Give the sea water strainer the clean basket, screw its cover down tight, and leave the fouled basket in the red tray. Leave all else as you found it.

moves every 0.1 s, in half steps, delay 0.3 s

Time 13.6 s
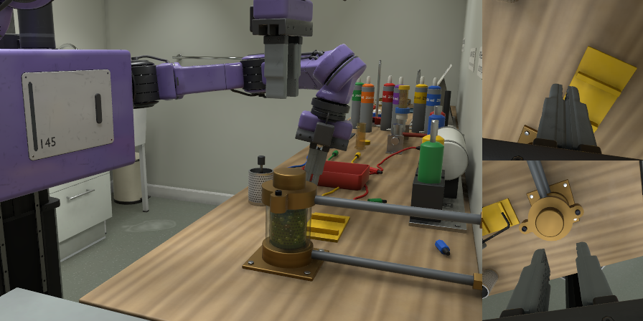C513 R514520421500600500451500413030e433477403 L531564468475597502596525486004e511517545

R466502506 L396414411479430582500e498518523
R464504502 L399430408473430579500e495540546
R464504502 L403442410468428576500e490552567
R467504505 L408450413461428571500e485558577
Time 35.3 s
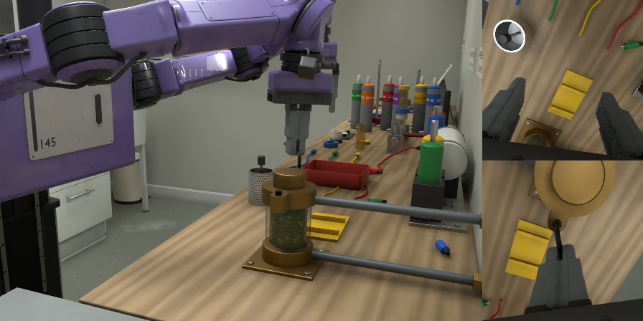C513 R522545444496600499404496472004e448502410 L534533490500600500599500486076e503509562

R487500464498336501500e496550456
R494500466498354501500e498550467
R499500472498380501500e500542479
R501494480498420501500
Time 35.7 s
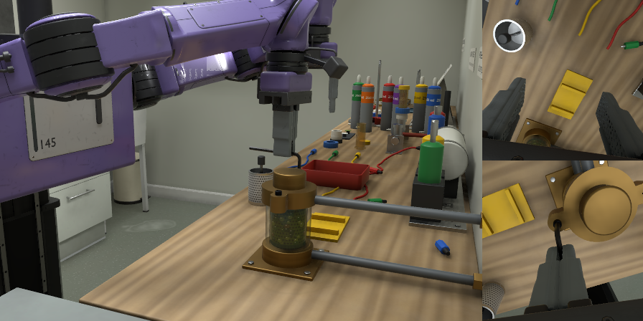C513 R517545440499600496459496409004e447506400 L534533490500600500599500486076e503509562

R501488489498460501500
R499486498500502500500
R497488508500540500500
R496494520500582500500e502468517
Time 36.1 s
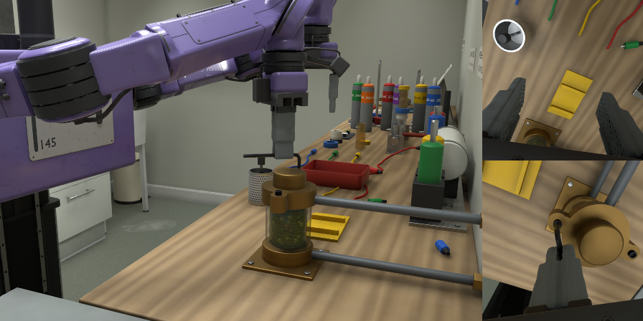C513 R517545435501600496526495404004e447513396 L534533490500600500599500486076e503509562

R498498528500616500500e501458526
R506498534500640500500e500454537
R510498536500652500500e503454546
R518498532500658500500e503460553
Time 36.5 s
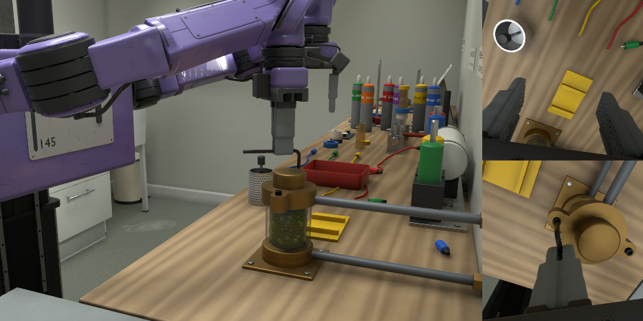C513 R516544436500600495516495401004e447510396 L534533490500600500599500486076e503509562

R524498527500660500500e503466558
R530498522500660500500e504474563
R534498515500660500500e506484564
R536498508499660498500e506492561
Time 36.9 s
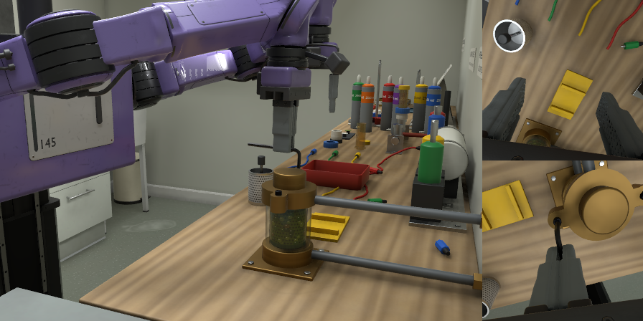C513 R518544441497600496445495416004e447504403 L534533490500600500599500486076e503509562

R538498501499660498500e506500559
R536500493499660498500e506506553
R535500485500660500500e504512547
R530498479500660500500e505510533
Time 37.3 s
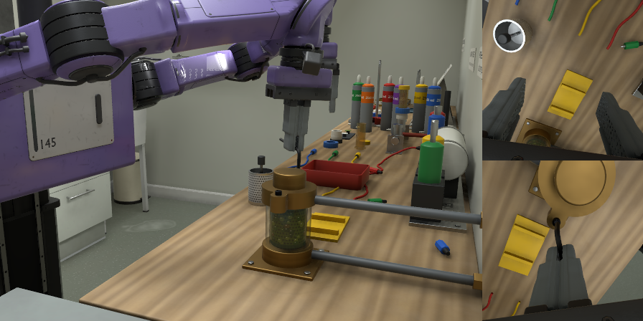C513 R522544444495600500401495484004e448500412 L534533490500600501599500486076e503509562

R526498475500660500500e502512514
R519498470500660500500e499500490
R512500465500660500500e496490471
R506500461500660500500e489474454
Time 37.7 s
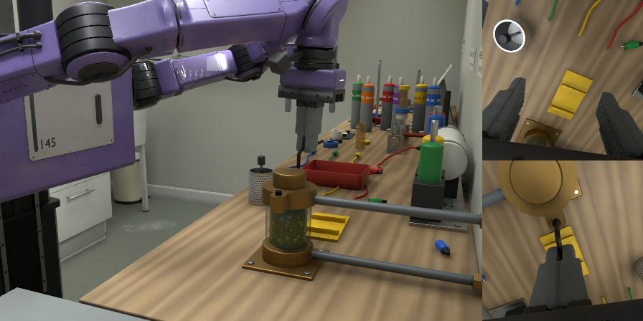C513 R528544442496600503422495562004e449502420 L534533490500600500599500486076e503509562

R498498462500660500500e482464446
R490498464500660500500
R482500468500660500500
R475500471500660500500
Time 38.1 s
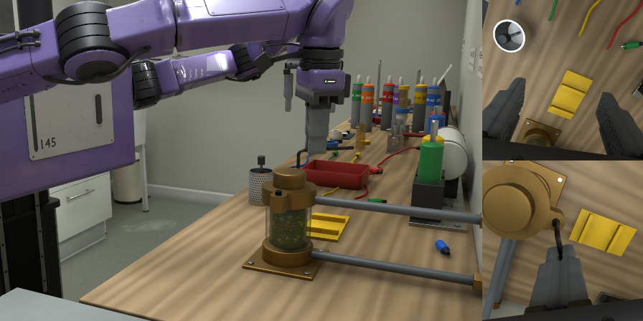C513 R530544438500600505493495600004e449501417 L534533490500600500599500486076e503509562

R471500475500660500500e465440469
R466500482500660500500e463440482
R464500489500656500500e463440497
R469502495502630499500e468446512
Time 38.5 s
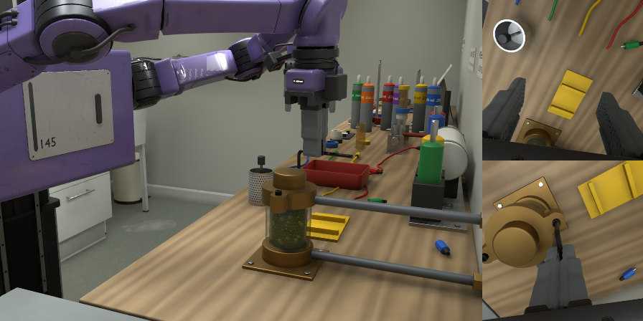C513 R528544433504600503569495573004e445493410 L534533490500600500599500486076e503509562

R476502497502598499500e476458515
R484504500500560500500
R492506499
R497508500
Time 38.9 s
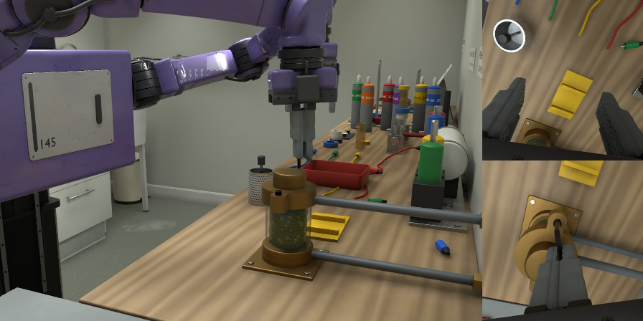C513 R523544430505600499600495502004e440484408 L534533490500600500599500486076e503509562

R499510498
hold
R500506500500500500500
R500502500
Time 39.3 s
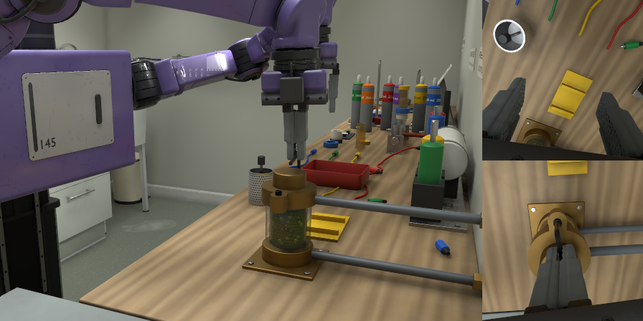C513 R522544430505600498597495476004e438481410 L534533490500600500599500486076e503509562

hold
hold
R507500499500466500500
R516500500500430500500
R525500502500390500500
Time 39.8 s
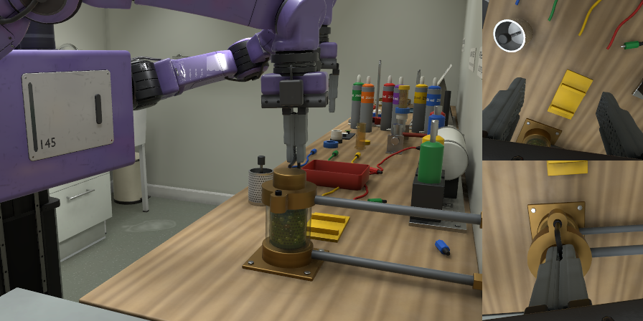C513 R522545430505600499597495475004e438481410 L534533490500600500599500486076e503509562

R532500506500362500500e532556488
R535500512502346499500e539566496
R534500521502336499500e538570510
R529500528502334499500e537566524
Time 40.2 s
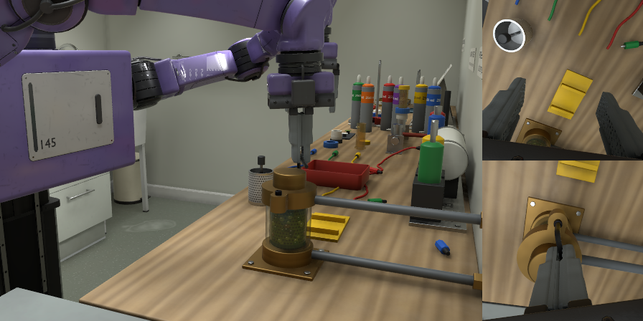C513 R524545430504600500599496510004e440484409 L534533490500600501599500486076e503509562

R523502533502332499500
R514502538502332499500
R506502540503332500500
R499502541501332502500
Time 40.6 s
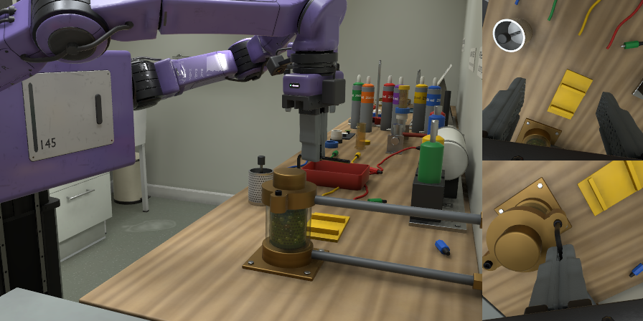C513 R529545433503600503559496580004e445494410 L534533490500600501599500486076e503509562

R490502540501332502500
R481502536500332500500
R472500532502332499500e501500483
R467500526503332500500e498498464
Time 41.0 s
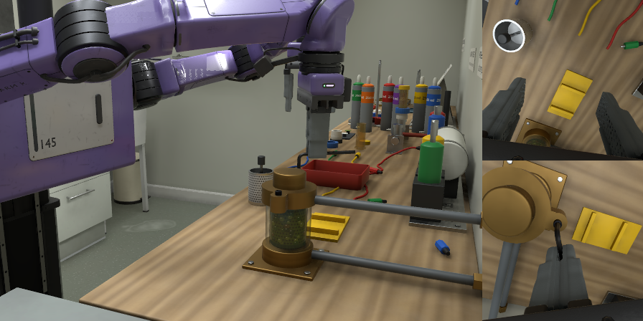C513 R530545438499600504477496597004e449501417 L534533490500600501599500486076e503509562

R463500519501332502500e497500454
R461500510501332502500e495502446
R459500501501334502500e493504440
R459500493501334502500e494516436
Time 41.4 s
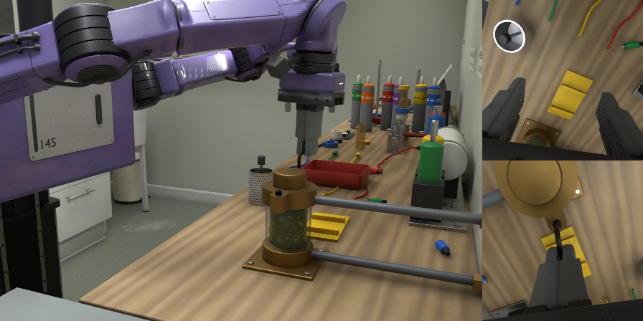C513 R527545443497600502411496546004e449502418 L534533490500600500599500486076e503509562

R463500485501334502500
R466500476500334503500
R472500471500334503500e494538444
R480500465500332503500e494546450
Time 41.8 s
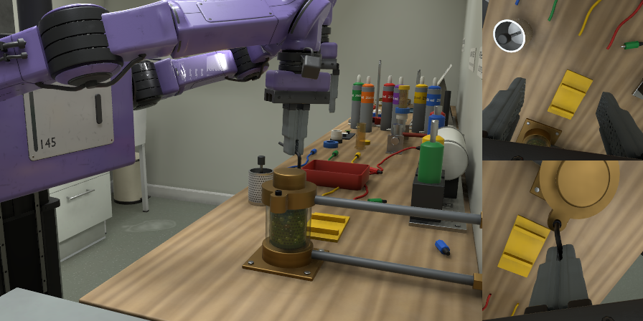C513 R521545443496600498408496462004e448502409 L534533490500600500599500486076e503509562

R487500464498336501500e499554459
R494500466498354501500e501550470
R499500472498380501500e499542480
R501494480498420501500
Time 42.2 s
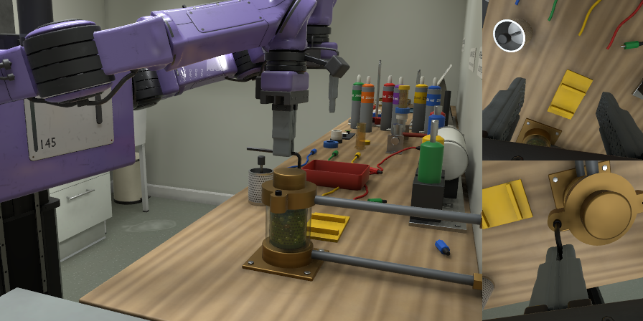C513 R517545439499600496469496405004e447507400 L534533490500600500599500486076e503509562

R499488490498460501500
R497486500500502500500
R497486508500540500500
R496492520500582500500e499466514
